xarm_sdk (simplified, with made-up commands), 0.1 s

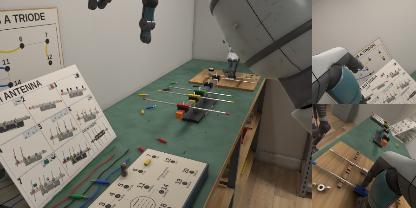R 625 -627 36, 0 6 -100, 0 100 6, 15, tips 22 33 153, 23 83 155, 8 54 93. L 625 548 453, 42 -7 -91, -89 16 -42, 119, tips 21 14 152, 30 -130 154, 6 -130 154. Base. Camera 286 1056 498, 42 -83 -37, -89 -45 0
right.set_servo_cartesian([625.4, -627.2, 36.2, 176.6, 0.1, -179.9])
right.set_gripper_position(109)
right.move_thumb(21.8, 33.2, 153.0)
right.move_index(22.8, 83.3, 155.1)
right.move_middle(8.1, 54.3, 93.1)
left.set_servo_cartesian([624.8, 547.7, 452.6, -155.0, 0.1, -99.8])
left.set_gripper_position(850)
left.move_thumb(21.4, 13.6, 151.9)
left.move_index(29.9, -129.6, 153.6)
left.move_middle(5.8, -130.1, 154.5)
base.move(0.0, 0.0, 0.0)

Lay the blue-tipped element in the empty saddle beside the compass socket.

right.set_servo_cartesian([625.6, -627.0, 36.1, 176.6, 0.1, -179.9])
right.set_gripper_position(88)
right.move_thumb(21.3, 35.7, 153.1)
right.move_index(23.3, 78.8, 155.1)
right.move_middle(8.0, 54.5, 93.2)
left.set_servo_cartesian([625.2, 547.6, 452.2, -155.0, 0.1, -99.8])
left.move_thumb(21.4, 13.5, 151.9)
